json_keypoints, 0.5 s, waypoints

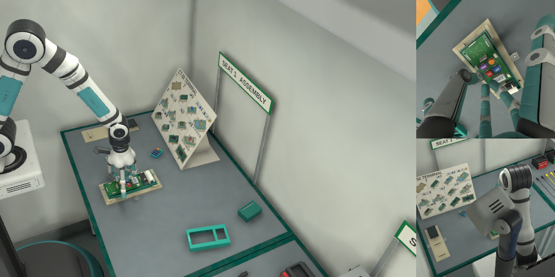R 445 -75 88, 1 0 -100, 100 1 1, 13, tips 0 -15 147, 111 -36 131, 8 12 146, -9 12 147, -113 -37 129. Base. Camera 182 -1125 1182, 40 66 -64, 88 -46 7
{"arm": {"points": [443.5, -75.0, 208.4, 428.3, -75.3, 88.2, 461.5, -75.1, 88.6], "thumb": [0.0, -14.9, 146.7], "index": [111.4, -36.3, 130.5], "middle": [8.4, 11.7, 146.2], "ring": [-8.8, 11.5, 146.9], "little": [-113.1, -36.7, 128.9]}, "base": [0.0, 0.0, 0.000]}

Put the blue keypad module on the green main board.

{"arm": {"points": [449.2, -71.5, 209.3, 429.2, -71.6, 89.1, 470.5, -71.3, 89.4], "thumb": [0.0, -19.9, 146.7], "index": [113.3, -36.9, 129.3], "middle": [11.5, 15.7, 147.2], "ring": [-11.8, 16.5, 146.9], "little": [-113.1, -36.6, 129.1]}, "base": [0.0, -0.2, -0.001]}
